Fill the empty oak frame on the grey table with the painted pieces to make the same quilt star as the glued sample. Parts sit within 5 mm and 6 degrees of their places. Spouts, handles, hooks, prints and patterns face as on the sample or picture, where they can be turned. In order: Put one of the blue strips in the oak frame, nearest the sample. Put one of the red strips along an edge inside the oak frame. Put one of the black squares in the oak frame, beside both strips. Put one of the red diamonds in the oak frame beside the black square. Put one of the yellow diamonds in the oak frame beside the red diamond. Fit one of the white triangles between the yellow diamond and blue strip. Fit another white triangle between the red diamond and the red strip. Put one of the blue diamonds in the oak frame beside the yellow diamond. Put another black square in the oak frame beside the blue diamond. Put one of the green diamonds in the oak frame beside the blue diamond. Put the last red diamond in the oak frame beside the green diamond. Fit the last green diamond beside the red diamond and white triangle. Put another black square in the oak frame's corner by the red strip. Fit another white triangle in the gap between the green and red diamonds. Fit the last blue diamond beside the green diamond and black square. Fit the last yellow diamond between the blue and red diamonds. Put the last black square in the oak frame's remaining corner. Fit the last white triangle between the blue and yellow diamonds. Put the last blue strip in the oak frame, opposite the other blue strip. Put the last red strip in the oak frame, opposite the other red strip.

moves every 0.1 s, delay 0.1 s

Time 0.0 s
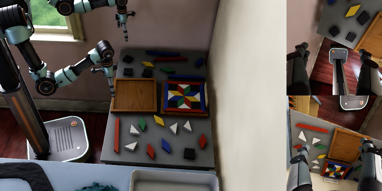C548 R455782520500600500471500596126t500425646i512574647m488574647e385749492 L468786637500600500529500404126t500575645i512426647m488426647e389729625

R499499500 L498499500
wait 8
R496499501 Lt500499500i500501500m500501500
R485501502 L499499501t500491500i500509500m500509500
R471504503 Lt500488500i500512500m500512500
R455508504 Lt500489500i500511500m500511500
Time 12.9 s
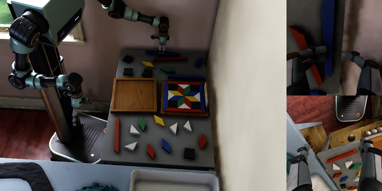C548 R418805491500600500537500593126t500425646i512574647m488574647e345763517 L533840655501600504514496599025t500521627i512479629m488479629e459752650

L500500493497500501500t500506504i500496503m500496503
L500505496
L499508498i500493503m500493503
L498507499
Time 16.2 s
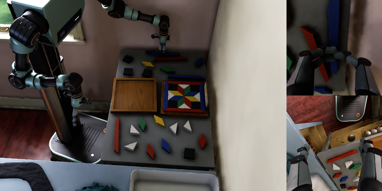C548 R418805491500600500537500593126t500425646i512574647m488574647e345763517 L533835652500600500521500598000t500506628i512498630m488498630e457751653

L499490500500502500500i500500501m500500501
L499495499
hold
Li500500499m500500499
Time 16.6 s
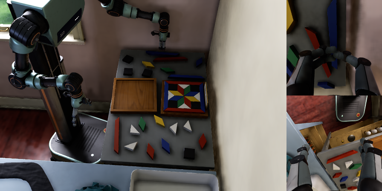C548 R418805491500600500537500593126t500425646i512574647m488574647e345763517 L533832652500600500523500597000t500507629i512497631m488497631e457751654

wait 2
B500500498
B498499489
B496498473
B493497454
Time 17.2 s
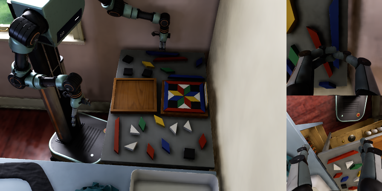C548 R415805490500600500540500592126t500425646i512574647m488574647e343763518 L535832647500600499526500597000t500506629i512497630m488497630e458751652

B492496440
B491495434
B490495434
B491496439
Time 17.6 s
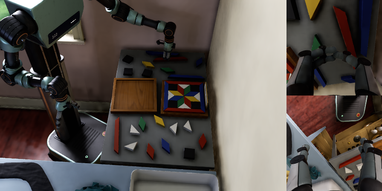C548 R395805484500600500556500583126t500425646i512574647m488574647e329763525 L542832617500600500543500590000t500506629i512497630m488497630e467751636

B493497449
B496498465
B498499483
B500500487
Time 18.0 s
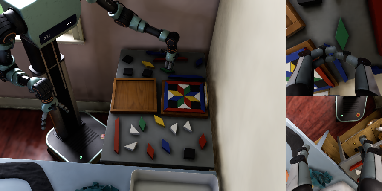C548 R383805483500600500565500576126t500425646i512574647m488574647e322763531 L543831600500600500552500585000t500506629i512497630m488497630e472751626

B502502476
B504503457
B506505442
B506505433
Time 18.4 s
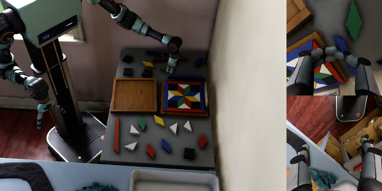C548 R376805482500600500572500569126t500425646i512574647m488574647e320763536 L547832582500600499561500579000t500506629i512497630m488497630e478751615

B506505431
B506504437
B505504448
B503503462
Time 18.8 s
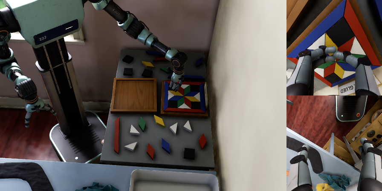C548 R363805483500600500584500555126t500425646i512574647m488574647e318763546 L550832550500600500574500567000t500506629i512497630m488497630e488751595

B501501482
hold
hold
hold
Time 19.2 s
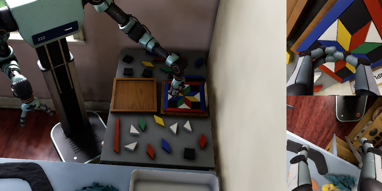C548 R360805483500600500585500552126t500425646i512574647m488574647e317763548 L549832544500600500576500565000t500506629i512497630m488497630e489751592

hold
hold
L488498503500506500500
L475497507500513500500
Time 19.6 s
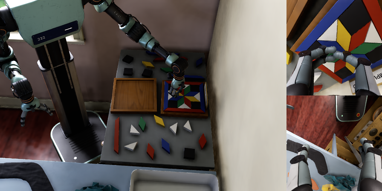C548 R361805483500600500585500552126t500425646i512574647m488574647e317763548 L548832544500600499578500563000t500506629i512497630m488497630e488751593

L460496512500521500500
L453496514500526500500
L447498515500529500500
L448500514500529500500
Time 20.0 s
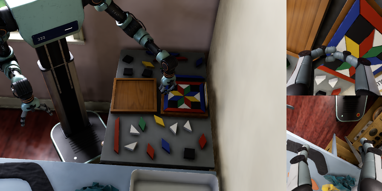C548 R361805484500600500585500552126t500425646i512574647m488574647e317763548 L527831551501600500596500528000t500506629i512497630m488497630e481753609

L454501512500526500500
L462501510500521501500
L472502508500515501500
L481503505500510501500
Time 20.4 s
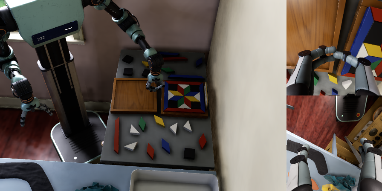C548 R360805483500600500585500552126t500425646i512574647m488574647e317763548 L514831554500600500600500502000t500506629i512497630m488497630e474753620

L491502502500505500500
hold
hold
L499499501
L499499501
